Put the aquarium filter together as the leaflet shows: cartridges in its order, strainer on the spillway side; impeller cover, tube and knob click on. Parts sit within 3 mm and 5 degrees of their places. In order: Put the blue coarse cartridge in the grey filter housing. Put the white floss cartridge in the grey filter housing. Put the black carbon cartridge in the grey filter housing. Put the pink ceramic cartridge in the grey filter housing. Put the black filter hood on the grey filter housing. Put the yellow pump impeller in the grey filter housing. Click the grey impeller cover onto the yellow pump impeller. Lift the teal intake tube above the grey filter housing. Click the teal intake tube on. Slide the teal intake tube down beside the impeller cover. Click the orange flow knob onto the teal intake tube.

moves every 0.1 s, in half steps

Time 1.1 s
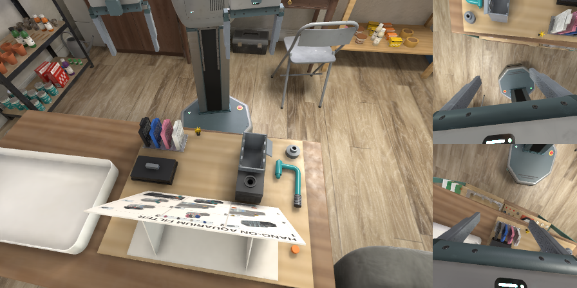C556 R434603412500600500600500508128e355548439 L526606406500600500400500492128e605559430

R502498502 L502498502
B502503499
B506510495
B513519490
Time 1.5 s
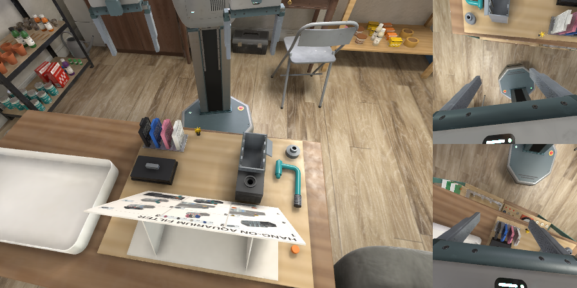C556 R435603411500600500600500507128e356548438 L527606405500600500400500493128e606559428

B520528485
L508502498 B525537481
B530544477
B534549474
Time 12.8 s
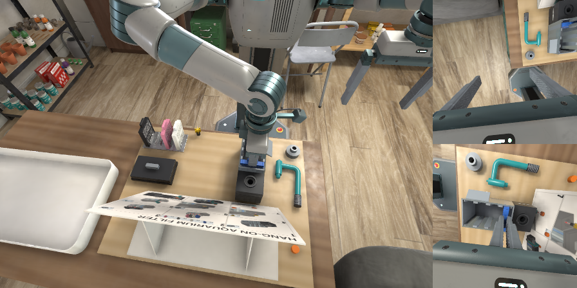C556 R525646331500600500483500401007e456559378 L599606349500600500401500516128e676559378

hold
hold
R498500502500502500515
hold
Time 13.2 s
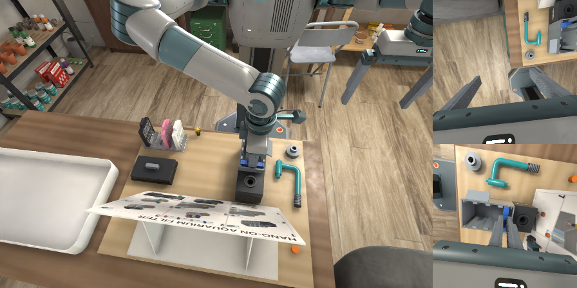C556 R525647331500600500483500401022e456559378 L599606349500600500401500516128e676559378

hold
hold
R496486503
R496462503
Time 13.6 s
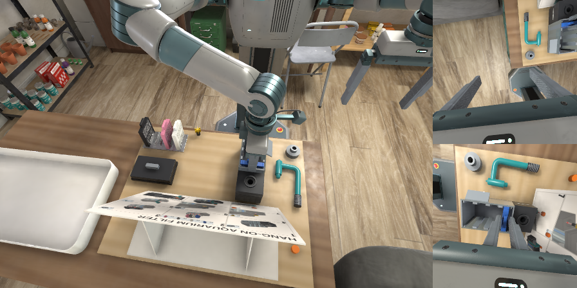C556 R525646331500600500482500402022e457559378 L599606349500600500401500516128e676559378

R487450509498506498500
R471452520500520498500
R451466532500534500508
R438480539500542500500
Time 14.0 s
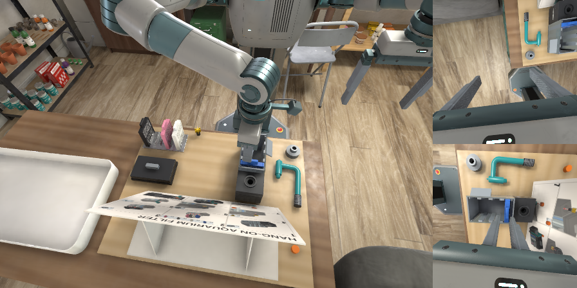C556 R520639334500600500471500404030e452554380 L599606349500600500401500516128e676559378

R433490542500546500500 L496498503
R431496544500548500500e439482534
R431496544500548500500
R431496544502548500500
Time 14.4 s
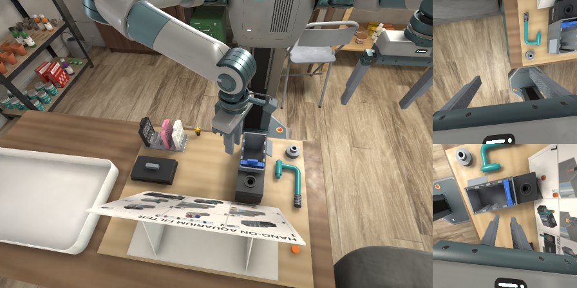C556 R509638340500600499446499416030e441551386 L599606349500600500401500516128e676559378

R431496544502548500500
R431496544502550500500
R431496544500550500500
R431496544500548500500
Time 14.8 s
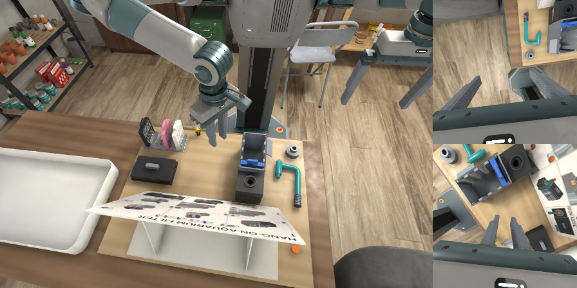C556 R498638347500600499425500434030e431549393 L599606349500600500401500516128e676559378

R431496544500548500500e448490545
R431496544502548500500e444490550
R431496544502548500500
R431496542502548500500
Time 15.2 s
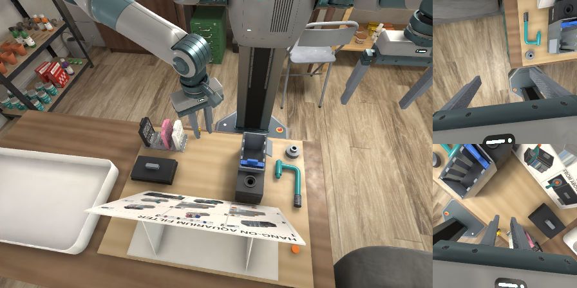C556 R487638354500600500410500457030e421547402 L599606349500600500401500516128e676559378

R431496544500548500500
R431496542500548500500
R433496544500548500500
R433498544502548500500e454500556
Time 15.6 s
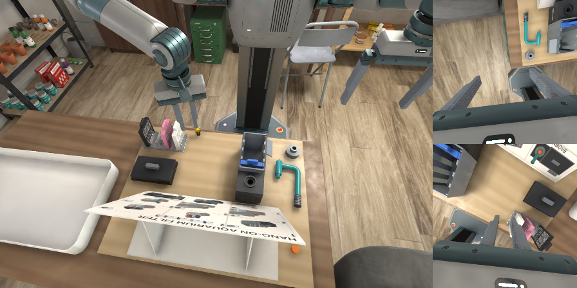C556 R475637360500600499401500484030e412547412 L599606349500600500401500516128e676559378

R435496541502548500500
R437496541500546500500
R446500535500540502500
R459508528500530502500
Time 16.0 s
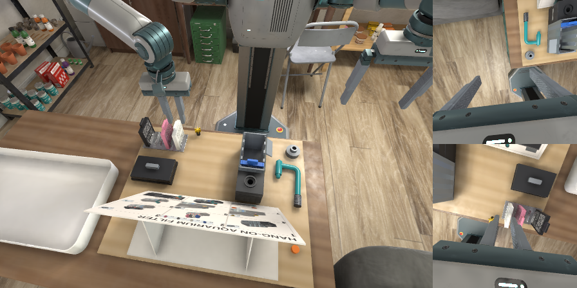C556 R465637366500600499400500509030e404547422 L599606349500600500401500516128e676559378

R473512518502518502500
hold
R495504505500504500500
hold
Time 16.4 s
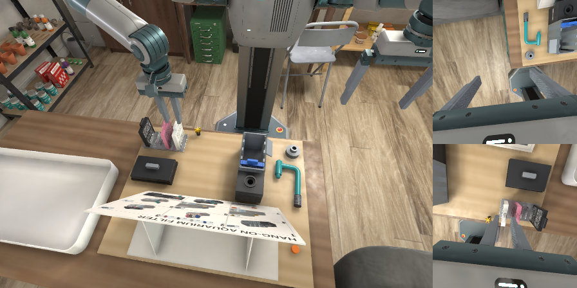C556 R463639368500600500401500515030e402549424 L599606349500600500401500516128e676559378

hold
hold
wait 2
R502498500
hold
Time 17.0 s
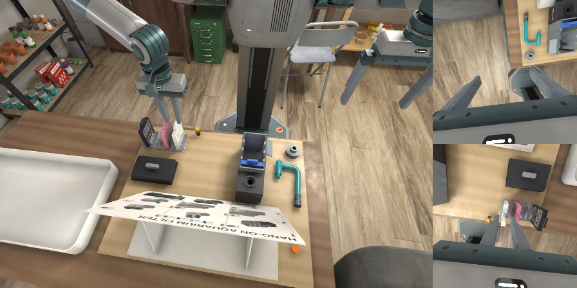C556 R463639368500600500401500515030e402549424 L599606349500600500401500516128e676559378

hold
R502498502
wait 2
R500516502
R500532502
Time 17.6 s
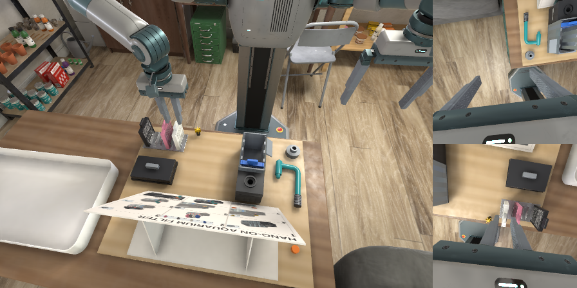C556 R463640367500600500401500515030e403549424 L599606349500600500401500516128e676559378

R500544502
R502542502
R500530502
hold
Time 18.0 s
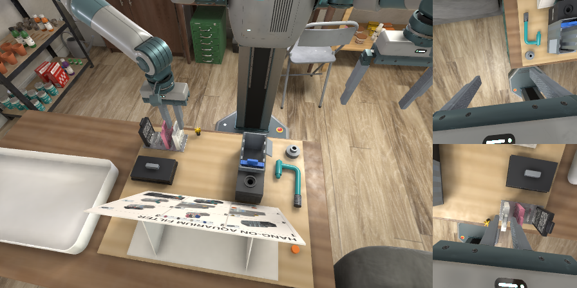C556 R463647367500600500401500515030e403552422 L599606349500600500401500516128e676559378

hold
R500498502500500500470
R500498502
hold
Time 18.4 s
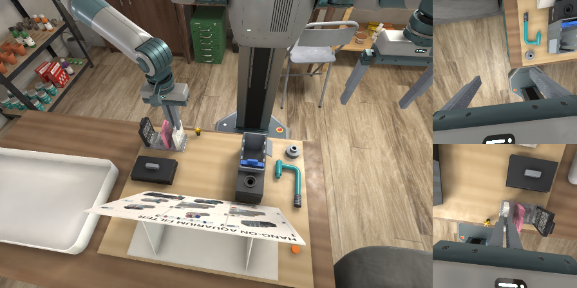C556 R463647367500600500401500515007e402553422 L599606349500600500401500516128e676559378

hold
R500494502
R500474502e506482501
R500448502498498500500
R500420502498488500500
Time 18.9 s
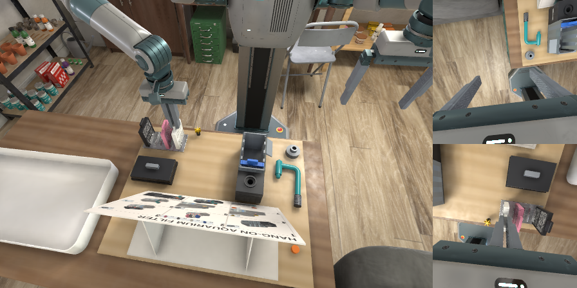C556 R463644367500600500401500515007e403551422 L599606349500600500401500516128e676559378

R503404504500478500500
R506404501500466500500
R514412497502458500500
R529434490500452502500e525468481
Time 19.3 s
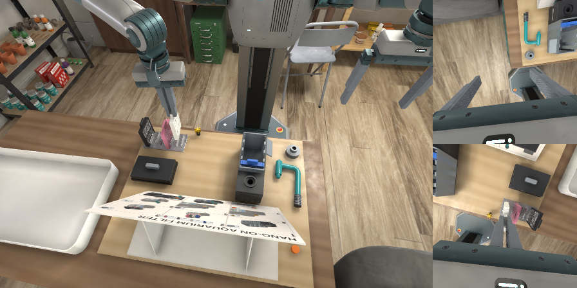C556 R464629367500600499400500499007e403545426 L599606349500600500401500516128e676559378

R545452481500450502500e536472463
R564470473500450500500e547478446
R577482467500450500500e554486434
R583490464500450500500e558490432
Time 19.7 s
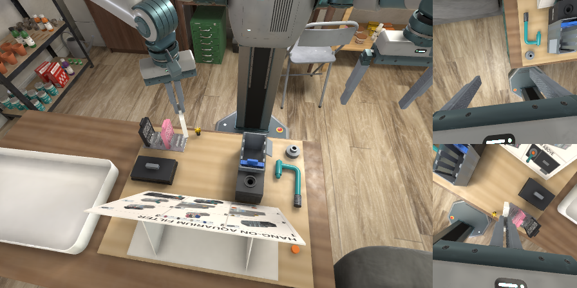C556 R473623363500600500404500471007e410541419 L599606349500600500401500516128e676559378

R585492463500450500500e562494429
R585492465500450500500e560496433
R585492465500450498500e565498434
R585492463498450498500
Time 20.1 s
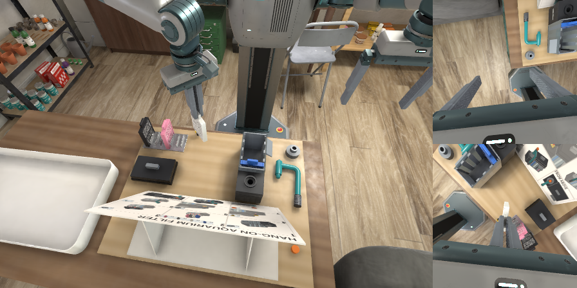C556 R487622357499600500417500445007e420539407 L599606349500600500401500516128e676559378

R585492463498452498500
R585492463498452500500
R585494463500452500500
R585492463500450500500
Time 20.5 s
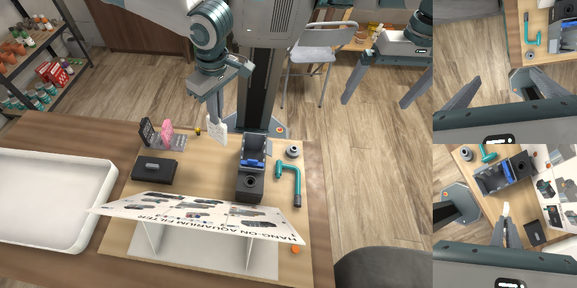C556 R501620350499600500435500424007e431539398 L599606349500600500401500516128e676559378

R585494463500450498500
R585492463498450498500
R583492466498450498500e576510453
R579492466498452500500e577508456
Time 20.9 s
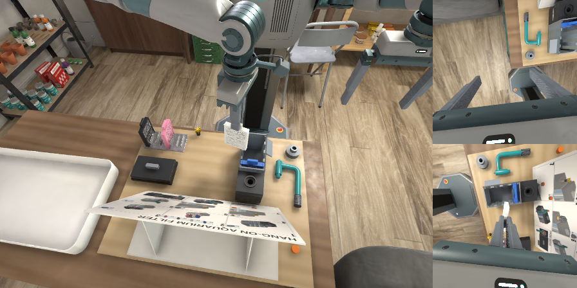C556 R515620344500600500460500408007e443541389 L599606349500600500401500516128e676559378

R574494469498456500500e574508461
R559508476500466500500
R540518484500476498500
R521516492
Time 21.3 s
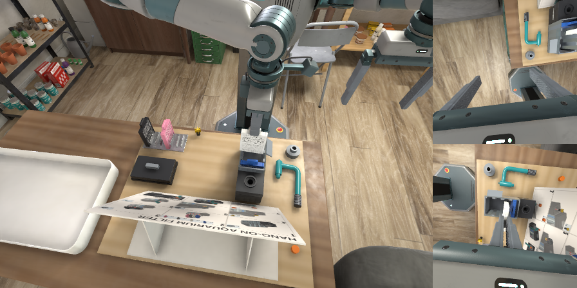C556 R526620339500600500480500402007e453543384 L599606349500600500401500516128e676559378

R507508497498494498500
hold
hold
hold
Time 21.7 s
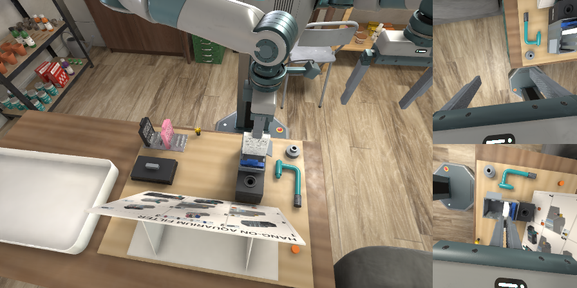C556 R527622338500600499483500401007e454544383 L599606349500600500401500516128e676559378

hold
hold
hold
R495498505
hold
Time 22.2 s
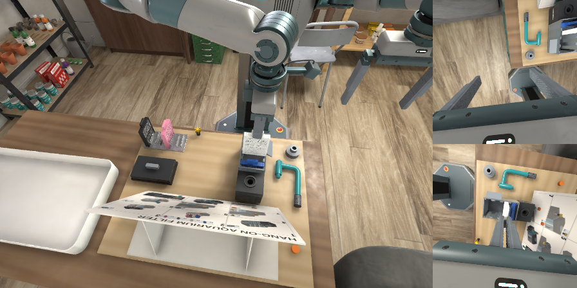C556 R527622338500600500483500401007e454544383 L599606349500600500401500516128e676559378

hold
hold
hold
R498514502
R496532503
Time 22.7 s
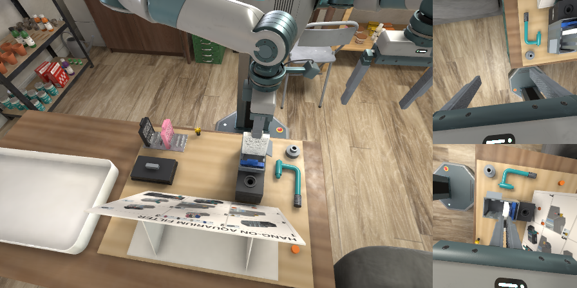C556 R526622338500600499483499401007e454544383 L599606349500600500401500516128e676559378

R496552503502500500500
R496564503
R498582502
R498596502
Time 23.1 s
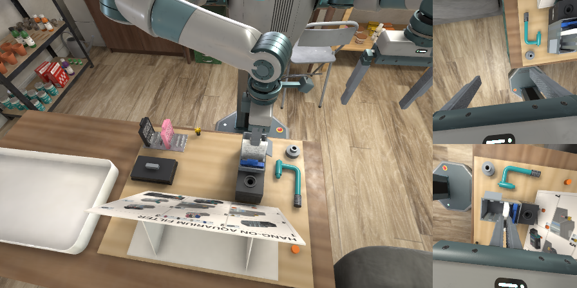C556 R526632338500600501483501401007e454550381 L599606349500600500401500516128e676559378

R499592504
R499578504
R499548504
R498522502
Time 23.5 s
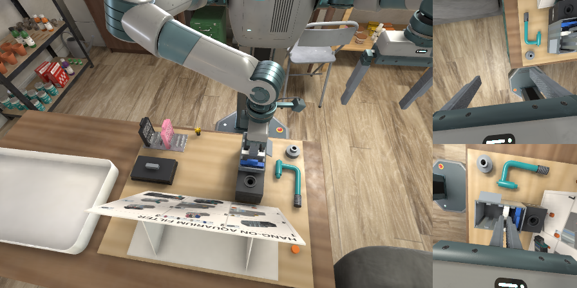C556 R526646339500600501483501401007e454558379 L599606349500600500401500516128e676559378

R498506502
hold
hold
R498498502500500500515
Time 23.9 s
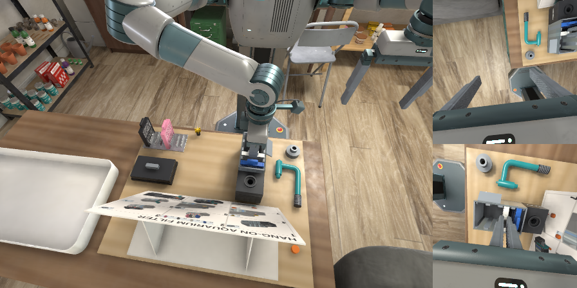C556 R526647339500600500483500401012e454558379 L599606349500600500401500516128e676559378

hold
R498498502
hold
R498486502e504488501
R498464502
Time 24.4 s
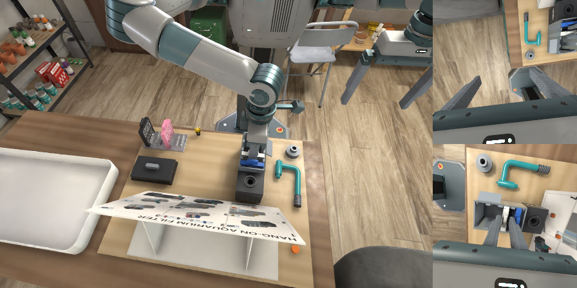C556 R526646339500600500483500401022e454558379 L599606349500600500401500516128e676559378

R483450507498508500500
R455452519500520500500
R426466529500534500508
R407480536500542500500
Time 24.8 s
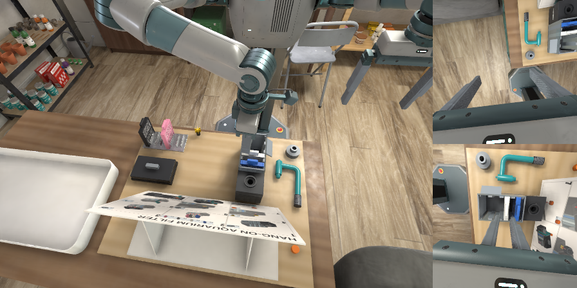C556 R519639341500600500471500404030e449553382 L599606349500600500401500516128e676559378

R399490538500546500500
R398494540500548500500
R398496540502548500500e419494553
R398496540502550500500e420490558
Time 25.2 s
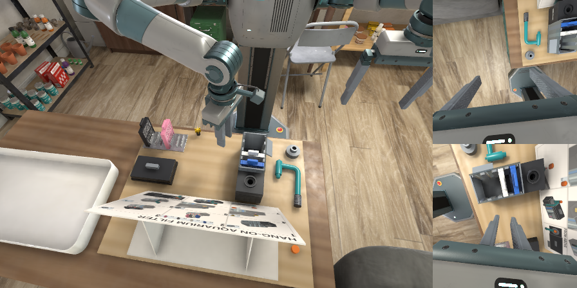C556 R502638347500600500446500416030e434551391 L599606349500600500401500516128e676559378

R398496540500550500500
R398496540500550500500
R398496540500548500500
R398496540502548500500
